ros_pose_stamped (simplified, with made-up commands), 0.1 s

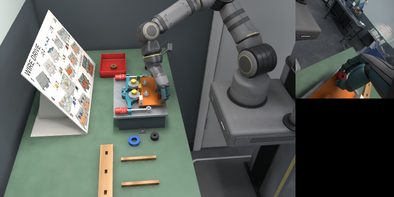R 398 73 927, 0 -1 -100, -27 96 -1, 18, tips 12 22 104, 21 52 106, 5 54 105. Base. Camera 507 832 1583, -6 -75 -66, -100 8 0
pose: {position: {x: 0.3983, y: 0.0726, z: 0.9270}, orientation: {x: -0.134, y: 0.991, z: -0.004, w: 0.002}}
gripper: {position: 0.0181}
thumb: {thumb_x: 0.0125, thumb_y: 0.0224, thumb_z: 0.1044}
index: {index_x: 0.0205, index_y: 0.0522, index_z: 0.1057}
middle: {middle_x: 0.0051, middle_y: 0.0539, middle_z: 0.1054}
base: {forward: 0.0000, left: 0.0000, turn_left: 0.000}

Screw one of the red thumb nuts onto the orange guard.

pose: {position: {x: 0.3990, y: 0.0741, z: 0.9276}, orientation: {x: 0.228, y: 0.974, z: 0.000, w: 0.000}}
gripper: {position: 0.0035}
thumb: {thumb_x: 0.0161, thumb_y: 0.0440, thumb_z: 0.0974}
index: {index_x: 0.0183, index_y: 0.0407, index_z: 0.1016}
middle: {middle_x: 0.0050, middle_y: 0.0447, middle_z: 0.1018}
base: {forward: 0.0000, left: 0.0001, turn_left: 0.000}
